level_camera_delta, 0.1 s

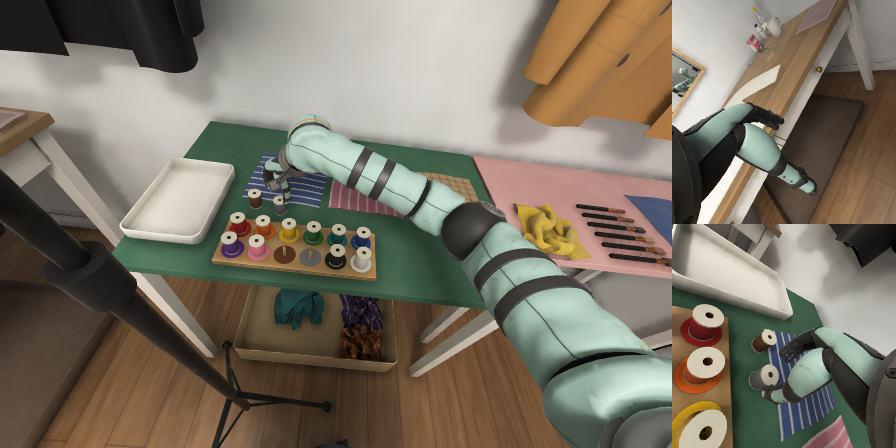R -86 422 445, 0 100 0, -66 0 75, 48, tips 13 9 104, 18 69 105, 4 70 105. L -590 319 -1, 0 100 0, 90 0 -44, 81, tips 13 10 103, 18 -89 104, 3 -89 105. Base. Head -20 32. Camera 486, 8 75 65, 99 -11 0

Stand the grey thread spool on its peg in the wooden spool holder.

R500504501500500500501t500500500i500500500m500500500 L500500500 B500500500 E500501
